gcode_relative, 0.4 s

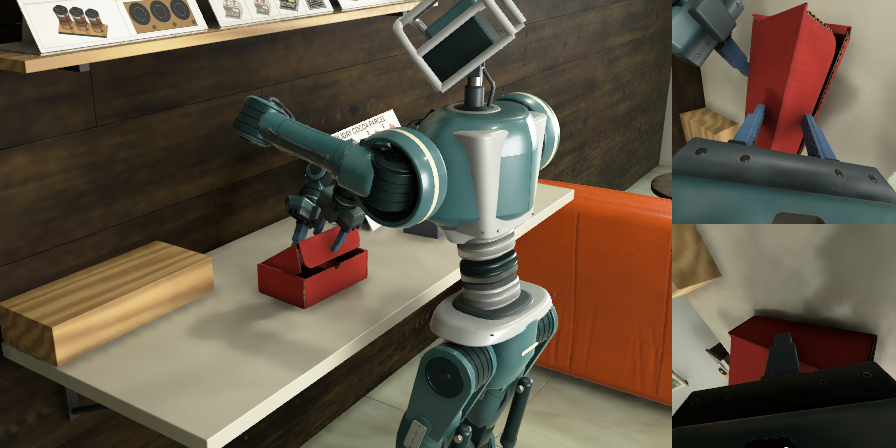R 544 -12 68, -16 62 -77, 1 -78 -63, 0. L 411 14 135, 47 0 -88, -88 -2 -47, 52. Base. Camera -819 1331 830, 63 -69 -34, -74 -67 -1

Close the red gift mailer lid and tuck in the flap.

T2 G91 G1 X2.2 Y0.4 Z-6.5 A0.1 B-12.6 C-0.1 S44.3
